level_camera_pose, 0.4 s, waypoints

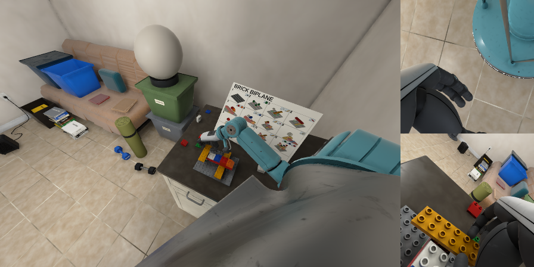R 37 565 394, 0 100 0, -89 0 45, 16, tips 17 25 107, 17 67 108, 6 45 63. L -175 941 -319, 34 72 -60, 44 -69 -58, 52, tips 15 -13 124, 21 -80 125, 4 -80 125. Base. Head -34 49. Camera 1534, 0 75 66, 100 0 0
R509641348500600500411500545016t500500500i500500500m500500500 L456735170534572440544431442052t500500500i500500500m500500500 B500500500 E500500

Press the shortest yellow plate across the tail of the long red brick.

R510642348496599488411502546001t500508496i502490495 Lt499500500
